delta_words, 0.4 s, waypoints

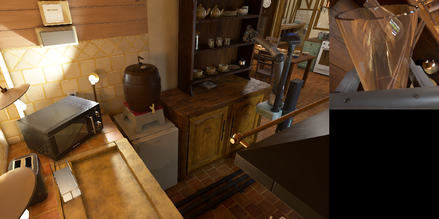R 949 449 2543, 9 20 97, 74 64 -20, 74. Base. Camera 1062, -1 48 88, 100 1 0

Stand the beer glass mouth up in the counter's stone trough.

R right 0 tipnear 3 ccw 7 tipright 35 close 10
